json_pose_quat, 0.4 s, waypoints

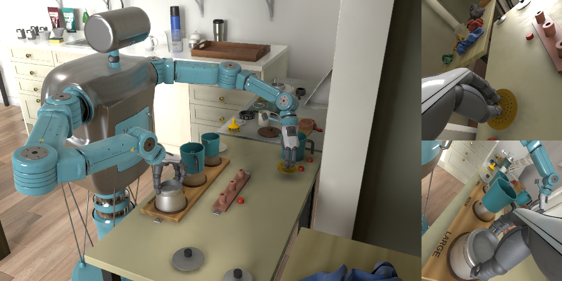R 372 -132 94, 0 -1 -100, 26 97 0, 76, tips 16 0 125, 23 92 126, 6 92 125. L 662 216 53, 0 0 -100, -50 86 0, 4, tips 15 -37 124, 24 -57 125, 6 -55 125. Base. Camera 937 -996 740, -39 81 -44, 90 43 -2
{"right": {"position": [0.372, -0.132, 0.094], "rotation": [0.001, 0.131, 0.991, -0.002], "gripper": 0.076, "thumb": [0.016, 0.000, 0.125], "index": [0.023, 0.092, 0.126], "middle": [0.006, 0.092, 0.125]}, "left": {"position": [0.662, 0.216, 0.053], "rotation": [0.002, -0.260, 0.966, -0.001], "gripper": 0.004, "thumb": [0.015, -0.037, 0.124], "index": [0.024, -0.057, 0.125], "middle": [0.006, -0.055, 0.125]}, "base": [0.000, 0.000, 0.000]}

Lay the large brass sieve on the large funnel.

{"right": {"position": [0.372, -0.132, 0.108], "rotation": [-0.001, 0.138, 0.990, -0.002], "gripper": 0.084, "thumb": [0.016, -0.003, 0.125], "index": [0.023, 0.095, 0.126], "middle": [0.006, 0.098, 0.125]}, "left": {"position": [0.659, 0.213, 0.126], "rotation": [-0.001, -0.258, 0.966, -0.002], "gripper": 0.001, "thumb": [0.015, -0.043, 0.122], "index": [0.023, -0.054, 0.124], "middle": [0.006, -0.053, 0.124]}}
